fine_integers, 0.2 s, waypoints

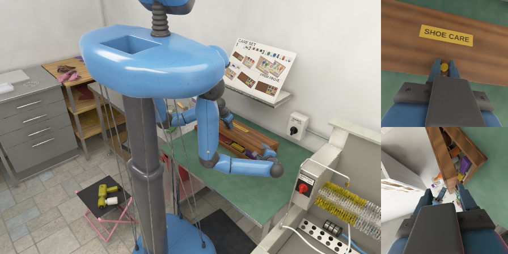R 421 -326 1006, 69 67 -28, -42 5 -91, 64. L 520 -49 1007, 49 -7 -87, -13 -99 0, 22. Base. Camera -717 -801 1949, 63 55 -56, 66 -76 0
42081,-32646,100590,-15738,10027,-3158,6442,51986,-4874,100650,29979,-1895,7885,2153,0,0,0

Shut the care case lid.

42121,-32685,100555,-15735,10031,-3153,6442,51679,-4851,99995,29798,-1865,8326,41,13,-15,4
